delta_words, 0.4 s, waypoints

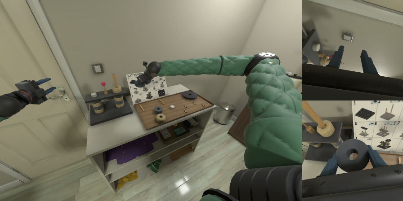R -83 327 715, -50 67 55, 74 0 68, 67. L -568 247 520, 6 0 100, 0 -100 0, 44. Base. Head -22 34. Camera 1468, 0 57 82, 100 0 0

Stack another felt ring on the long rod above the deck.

R left 122 up 82 away 30 tipaway 0 close 10 L left 1 E501500
